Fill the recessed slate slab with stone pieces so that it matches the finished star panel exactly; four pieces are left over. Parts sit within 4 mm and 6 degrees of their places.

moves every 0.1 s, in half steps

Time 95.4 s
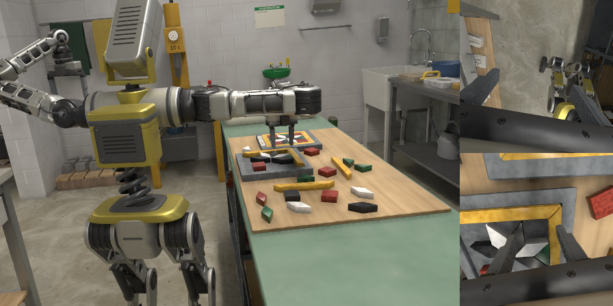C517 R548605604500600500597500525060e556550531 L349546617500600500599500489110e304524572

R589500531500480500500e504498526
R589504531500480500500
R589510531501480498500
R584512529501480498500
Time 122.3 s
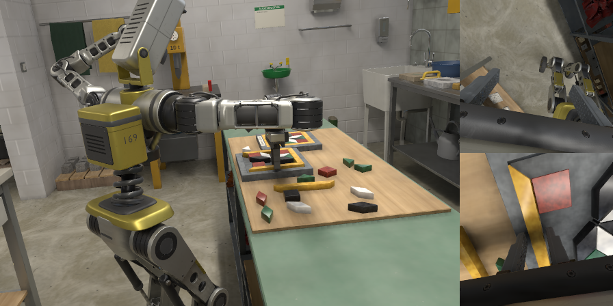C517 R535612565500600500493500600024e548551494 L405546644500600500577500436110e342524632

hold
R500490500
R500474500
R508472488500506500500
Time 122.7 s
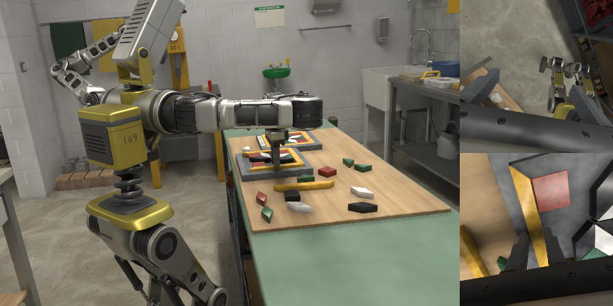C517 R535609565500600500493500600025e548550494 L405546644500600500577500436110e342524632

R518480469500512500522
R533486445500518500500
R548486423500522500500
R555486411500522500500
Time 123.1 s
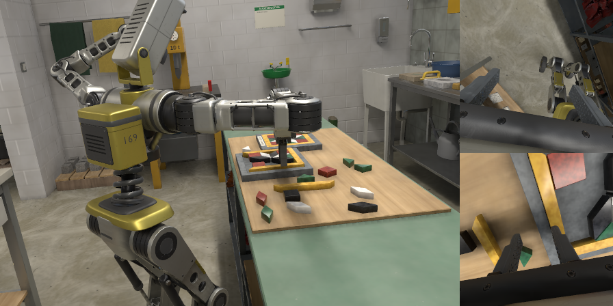C517 R542605554500600501505499600047e545549482 L405546644500600500577500436110e342524632

R559488408498522499500
R559492408498524499500
R557496407499524502500
R557498407500522500500
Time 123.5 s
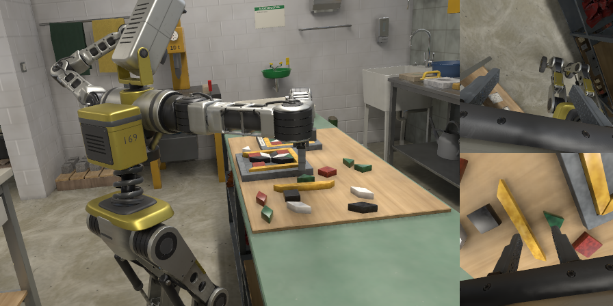C517 R553604537500600500520500598047e535549465 L405546644500600500577500436110e342524632

R557500407498522499500
R559502408498522499500e461504456
R558504410500524500500e465508465
R556506409500524500500e469506471
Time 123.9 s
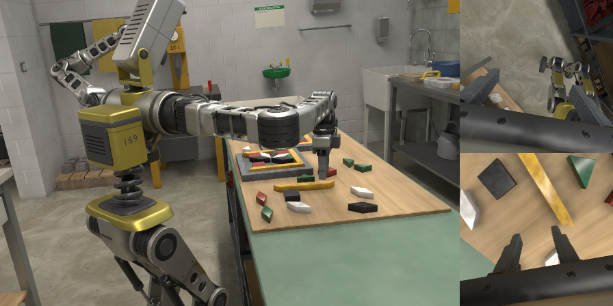C517 R567604515500600500538500592047e526550455 L405546644500600500577500436110e342525632

R557508407498522499500e475502478 Le499500502
R559510408498522499500e481500485
R558514410500524500500e485498489
R548516423500522500500e494500495
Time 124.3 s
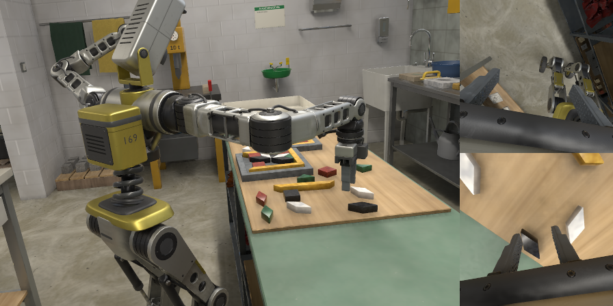C517 R579606495499600500553500585047e522550451 L405546644500600500577500436110e342524632

R534514443498518499500e496502498
R520508470499512497500
R509502489
hold
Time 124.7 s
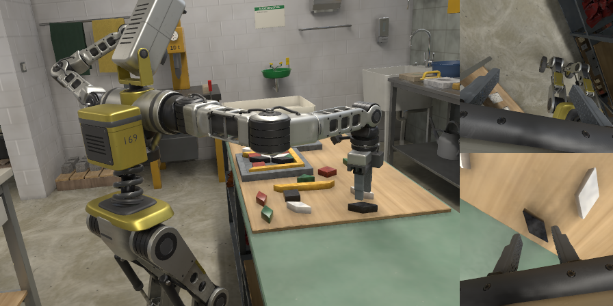C517 R584608487500600500561500579047e522550451 L405546644500600500577500436110e342524632

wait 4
R499500502
hold
hold
R500516500
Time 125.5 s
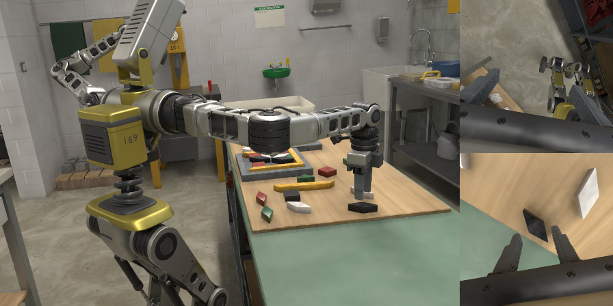C517 R584608487500600500561500579047e522550451 L405546644500600500577500436110e342524632

R500532500
R500536500
R500528500
R500518500
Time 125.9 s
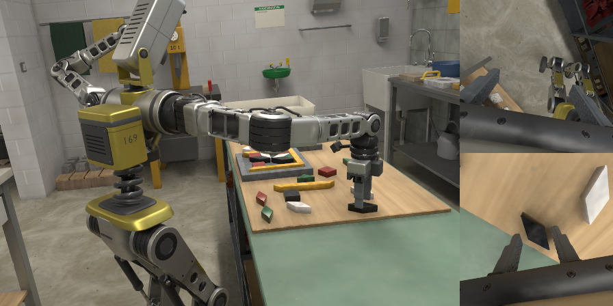C517 R584615487500600500561500579047e522550451 L405546644500600500577500436110e342524632

hold
hold
R500500500500500500474
hold
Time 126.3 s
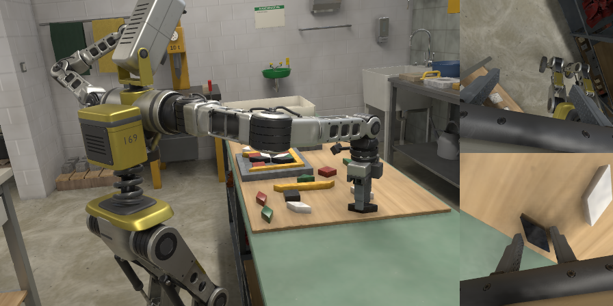C517 R584615487500600500561500579042e522550452 L405546644500600500577500436110e342524632

hold
hold
R500498500
R500488500
R500476500
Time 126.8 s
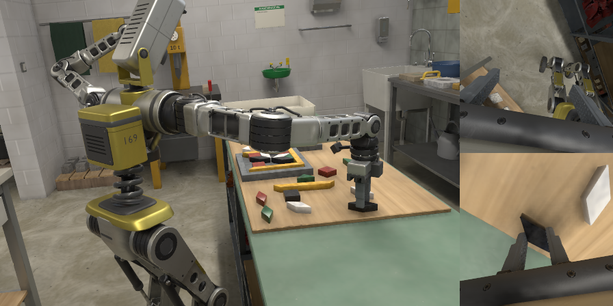C517 R584614487500600500561500579030e522550451 L405546644500600500577500436110e342524632

R500460500
R498452504500502500500
R491462516499512502500
R482480531499524502500
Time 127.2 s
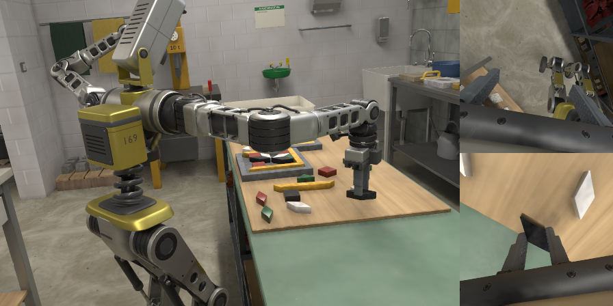C517 R583606490500600500566500575030e522550451 L405546644500600500577500436110e342524632

R470490552500532500500
R460490570500536500500
R455490576500538500500e512504508
R454492578500538500500e517504512
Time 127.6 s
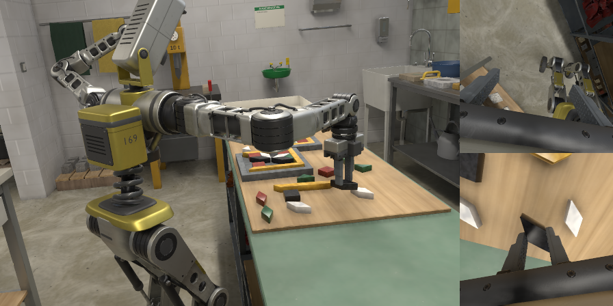C517 R574604504500600499583500556030e523549452 L405546644500600500577500436110e342525632

R454492578502538501500e519502517
R454492578502538501500e523498521
R452494577500538500500e528498526
R452496577500538500500e530498531
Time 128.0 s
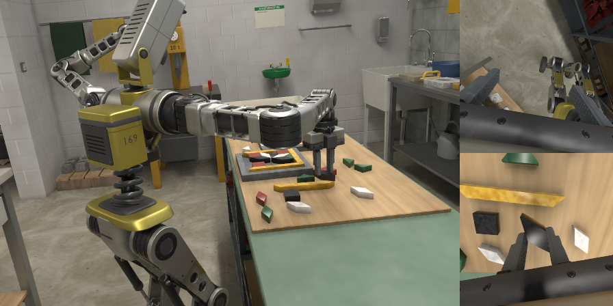C517 R566603518500600500594500534030e528549457 L405546644500600500577500436110e342524632

R455496576502538501500
R455496576502538501500
R455498576500538500500
R454498578500540500500
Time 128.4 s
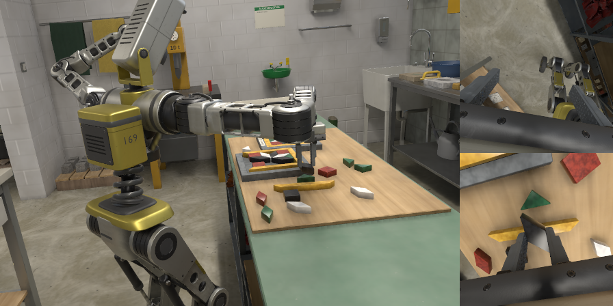C517 R554602537500600500600500503030e536549466 L405546644500600500577500436110e342524632

R454498578500540500500
R455500576502538501500e538492563 Le498500499
R455502576502538501500
R455500576500538500500
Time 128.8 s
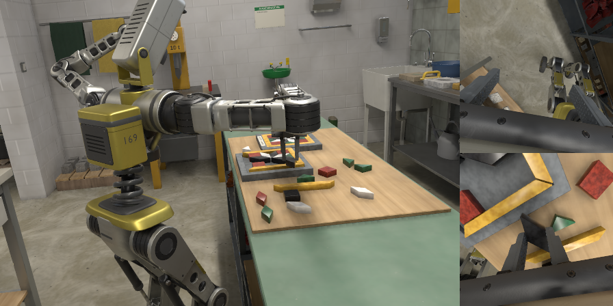C517 R546602551500600500598500478030e543548479 L405546644500600500577500436110e342524632

R452504577499538502500
R454504578502538501500
R454504578502538501500
R456504574500538500500
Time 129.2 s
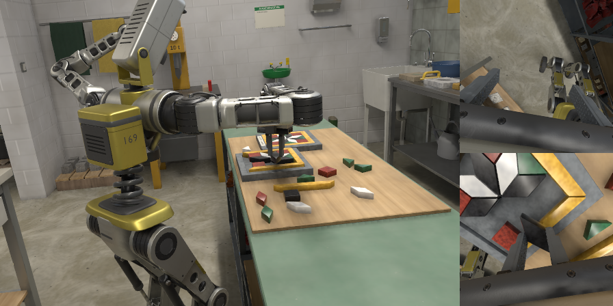C517 R535603570500600500586500449030e549548497 L405546644500600500577500436110e342524632

R465506559500536500500
R475506541501530498500
R488504521502518501500
R497500507
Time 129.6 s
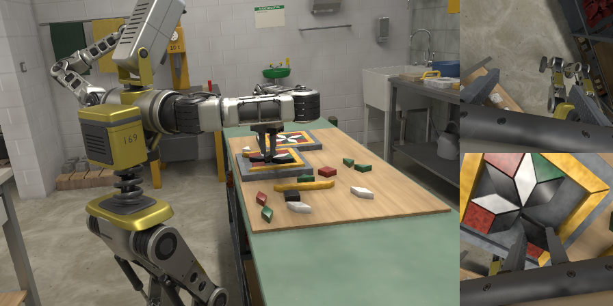C517 R530604577499600500576500435030e550549508 L405546644500600500577500436110e342524632

hold
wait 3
R500502500
R500508500
R500512500
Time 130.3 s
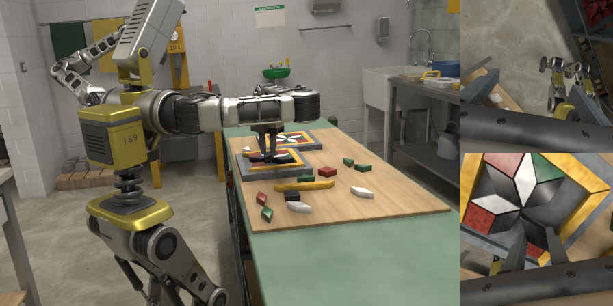C517 R530605577499600500576501435030e550549508 L405546644500600500577500436110e342524632

R500512500
R500510500
R500510500
R500512500
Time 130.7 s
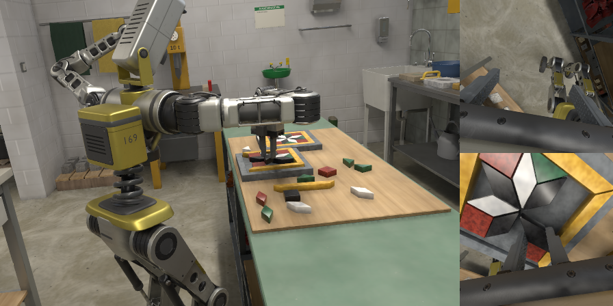C517 R530607577499600500576501435030e550550508 L405546644500600500577500436110e342524632

R500512500
R500510500
R498510499
R498510499
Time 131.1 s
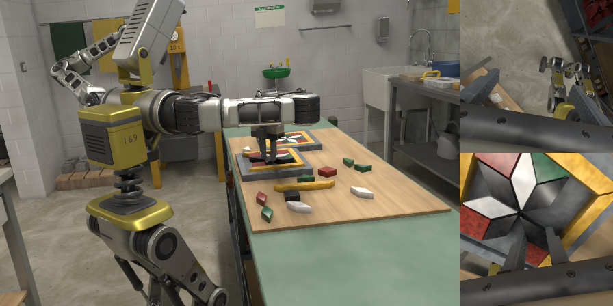C517 R530609577499600500576501435030e550551508 L405546644500600500577500436110e342524632

hold
R500502500
hold
hold
R500500500499500497510
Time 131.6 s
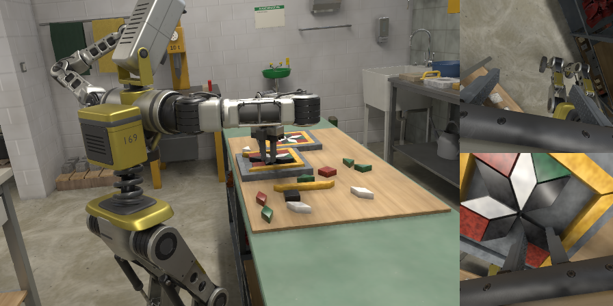C517 R530610577499600500576501435030e550551508 L405546644500600500577500436110e342524632

R500500500499500497505
R500498500500500500500
hold
hold
